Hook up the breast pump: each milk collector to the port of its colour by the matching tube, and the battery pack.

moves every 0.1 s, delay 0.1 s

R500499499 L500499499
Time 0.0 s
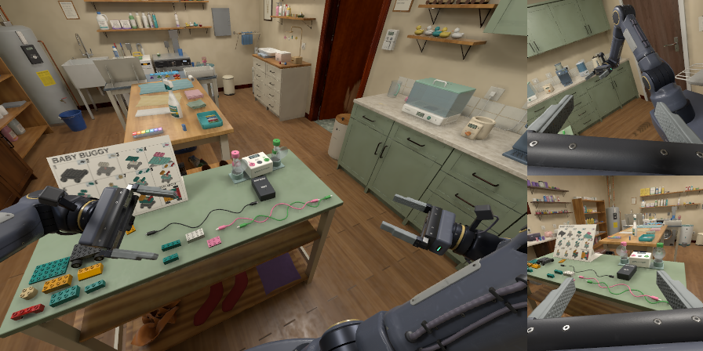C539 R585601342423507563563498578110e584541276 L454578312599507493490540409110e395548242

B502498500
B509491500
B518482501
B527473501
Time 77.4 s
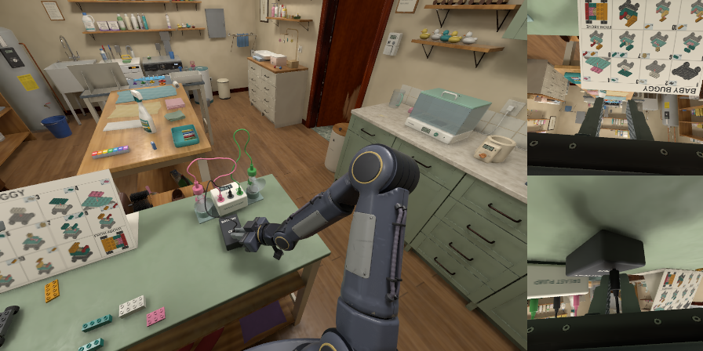C539 R475654360425553539455501411012e557556325 L363582313475556579405500469030e395562191

R501504499
R501502499
hold
hold
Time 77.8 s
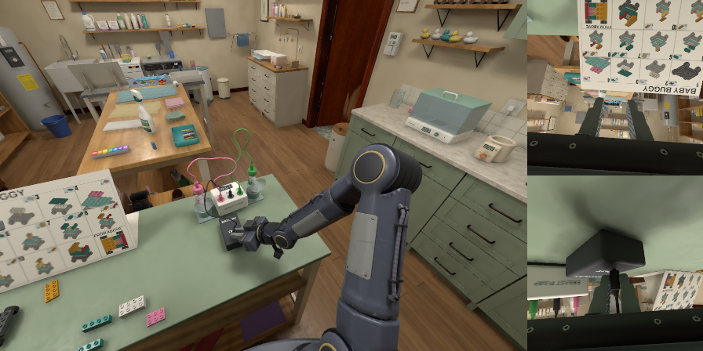C539 R475654360426555538455500411012e557555324 L363582312475556579405500469030e395562191

hold
hold
R501502499499500498500
R500501499497500496500
R500501500496500494500
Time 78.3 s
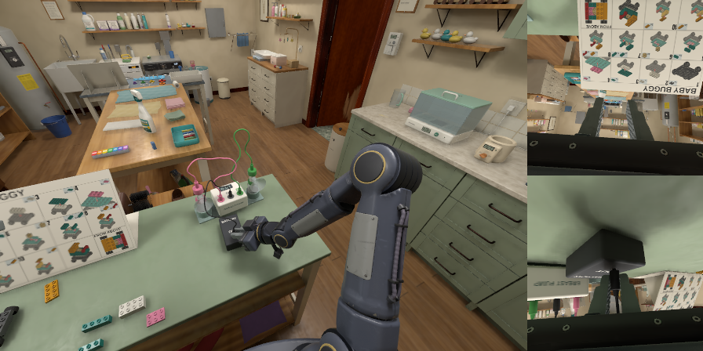C539 R475654360427557537455500411012e557555324 L363582312475556579405500469030e395562191

R500501500496500493500
R500502499496500494500
R501504499
R501506499
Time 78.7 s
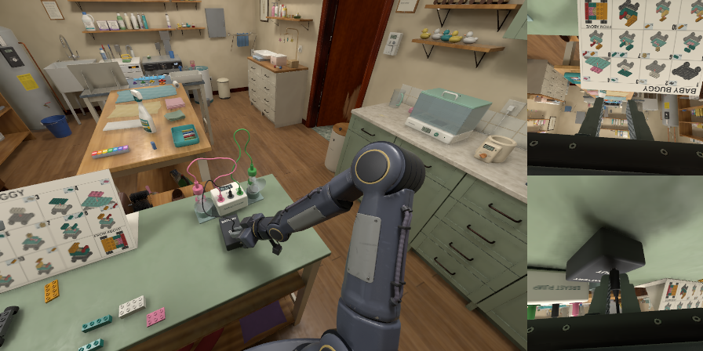C539 R474654360432565534454499411012e556552322 L363582312475556579405500469030e396562191

R501507499
R501509499
R501510499
R502508499
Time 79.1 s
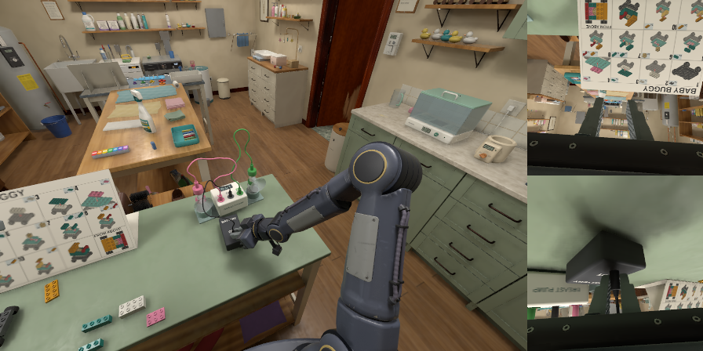C539 R474655360431564534455499411012e556553323 L363582313475556579405500469030e395562191

hold
R501507499
R501505499
R501502499
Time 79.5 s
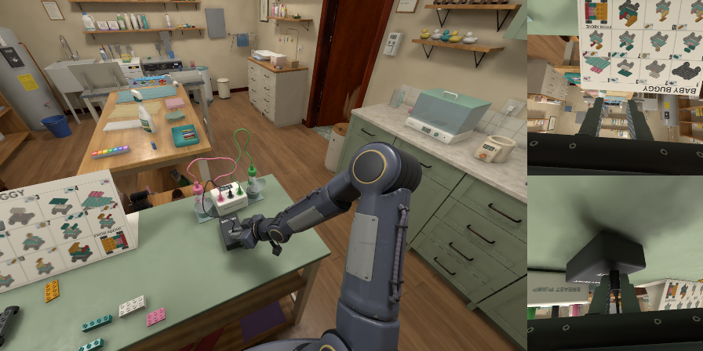C539 R474655360431564535455499411012e556553323 L363582313475556579405500469030e395562191

R501501499
R501500499
hold
hold
hold
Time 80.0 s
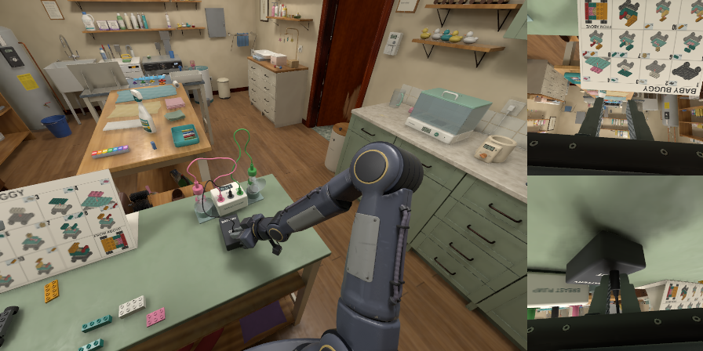C539 R475655360432565534454499411012e556553322 L363582312475556579405500469030e396562191

hold
R501501499500500500518
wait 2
R501501499
R502498498
R506492496
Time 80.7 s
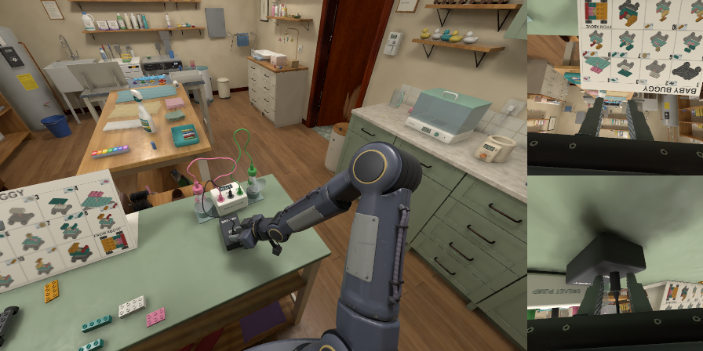C539 R475655360432565534454499411030e556553322 L363582312475556579405500469030e396562191

R510485495
R513482496
R515481497500501500500
R521481503500505500500
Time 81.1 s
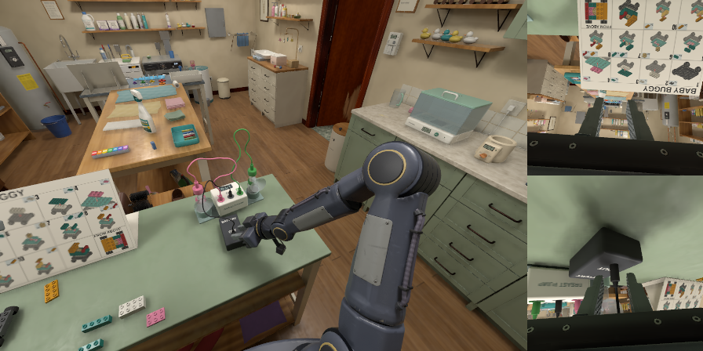C539 R478650359432565534454499411030e562551318 L363582312475556579405500469030e396562191

R526481510500509500500
R532480515500513500500
R535479518500514500500
R534479518500514500500
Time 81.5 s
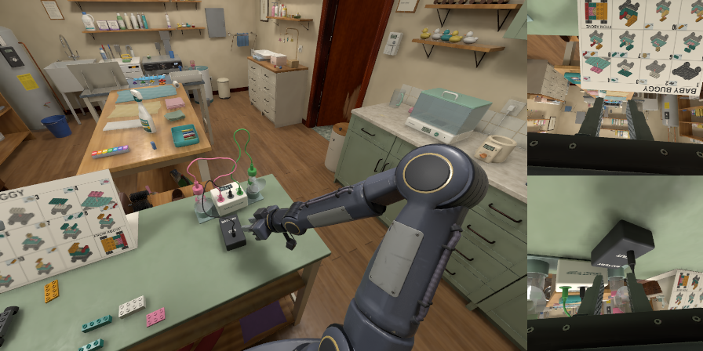C539 R489642362437565542444499417030e570546308 L363582312475556579405500469030e395562191

R533480518501513500500
R526484514501510500500
R520488510500508500500
R511493505
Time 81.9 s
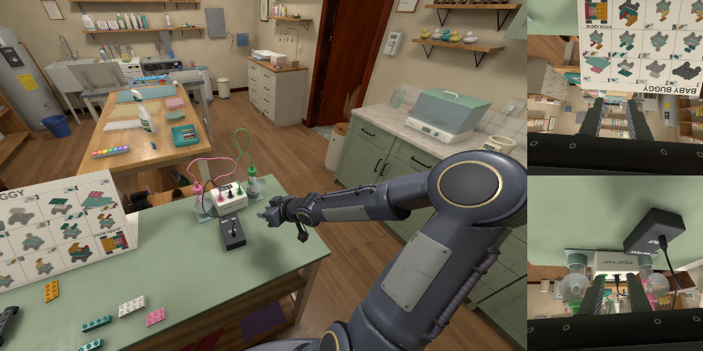C539 R502634370446565553430499429030e574543298 L363582312475556579405500469030e395562191

hold
hold
hold
hold
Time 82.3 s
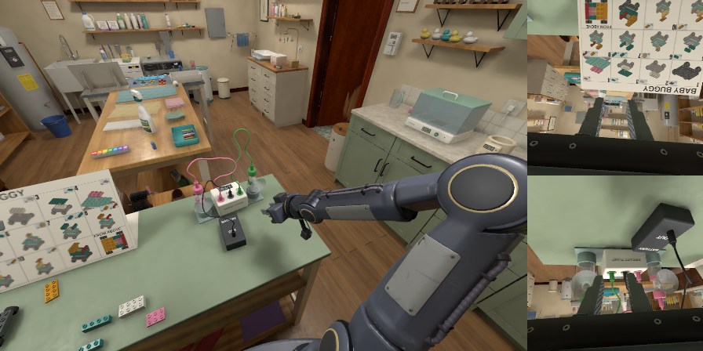C539 R504633371448565555427499432030e575542297 L363582312475556579405500469030e395562191

hold
hold
hold
hold
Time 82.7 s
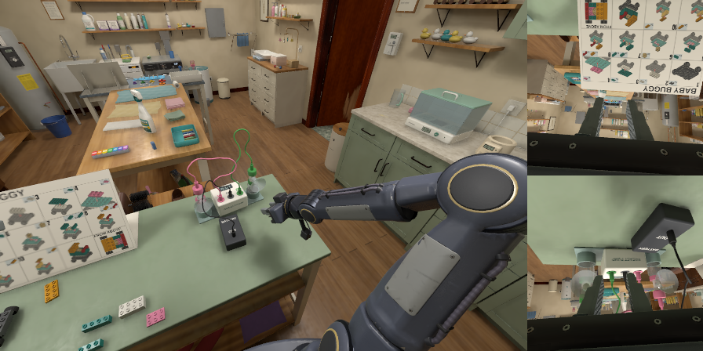C539 R504633371448565555427499432030e575542297 L363582312475556579405500469030e395562191

hold
hold
hold
hold
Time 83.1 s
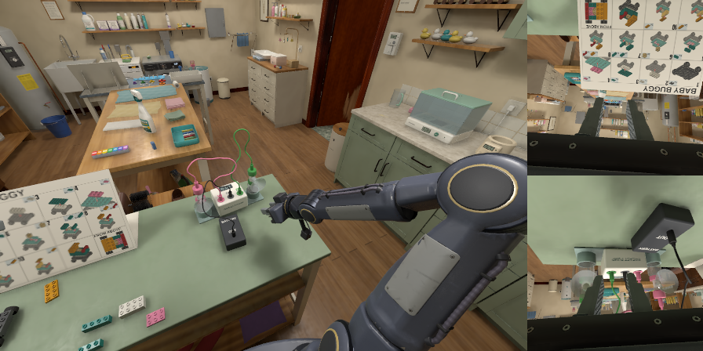C539 R504633371448565555427499432030e575542297 L363582312475556579405500469030e395562191

done
